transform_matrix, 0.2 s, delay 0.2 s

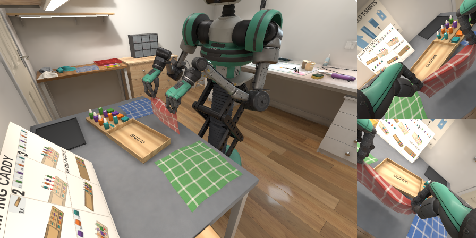R 430 -143 161, 1 4 -100, 100 -1 0, 0, tips 14 40 123, 22 47 125, 5 48 124, -10 43 56, -22 41 51. L 459 60 162, 0 -5 -100, -96 28 -1, 0, tips 13 -43 124, 23 -43 123, 7 -52 126, -10 -43 56, -22 -42 51. Base. Camera 882 557 512, -57 -63 -52, -74 68 -2
right matrix: 0.007 1.000 0.005 0.430 0.999 -0.008 0.044 -0.143 0.044 0.005 -0.999 0.161; gripper: 0.000; thumb: 0.014 0.040 0.123; index: 0.022 0.047 0.125; middle: 0.005 0.048 0.124; ring: -0.010 0.043 0.056; little: -0.022 0.041 0.051
left matrix: -0.277 -0.961 -0.002 0.459 -0.960 0.277 -0.049 0.060 0.047 -0.012 -0.999 0.162; gripper: 0.000; thumb: 0.013 -0.043 0.124; index: 0.023 -0.043 0.123; middle: 0.007 -0.052 0.126; ring: -0.010 -0.043 0.056; little: -0.022 -0.042 0.051
base: 0.000 0.000 0.000

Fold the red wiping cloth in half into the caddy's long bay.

right matrix: -0.037 0.999 0.003 0.472 0.998 0.037 0.049 -0.144 0.048 0.005 -0.999 0.173; thumb: 0.018 0.065 0.112; index: 0.019 0.033 0.118; middle: 0.005 0.037 0.118; little: -0.021 0.041 0.052
left matrix: -0.239 -0.971 0.002 0.493 -0.970 0.238 -0.052 0.059 0.050 -0.014 -0.999 0.175; thumb: 0.019 -0.071 0.110; index: 0.019 -0.035 0.118; middle: 0.005 -0.037 0.117; ring: -0.011 -0.042 0.056; little: -0.021 -0.041 0.052
